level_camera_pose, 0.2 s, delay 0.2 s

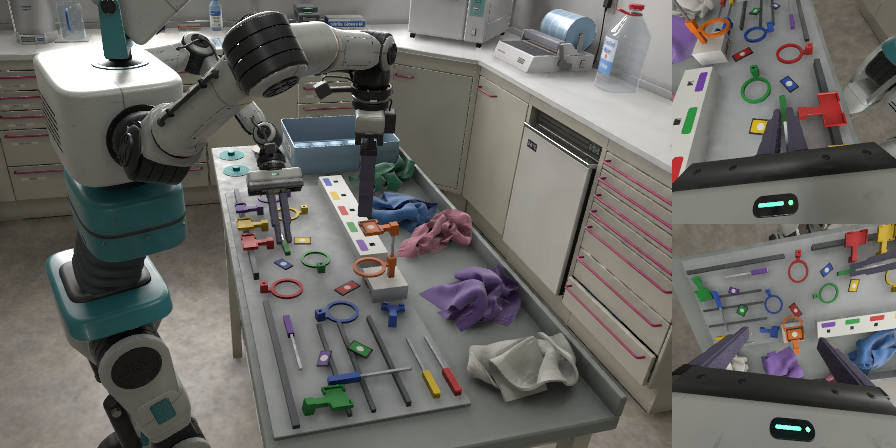R 70 483 984, 0 100 0, 5 0 100, 128. L -99 710 1193, 20 71 -68, -96 0 -28, 11. Base. Camera 738, 2 49 87, 100 -3 0
R517621496500600500505500600128 L475678548520571432404500472011 B500500500

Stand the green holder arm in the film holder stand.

L475673548518572433404500473000
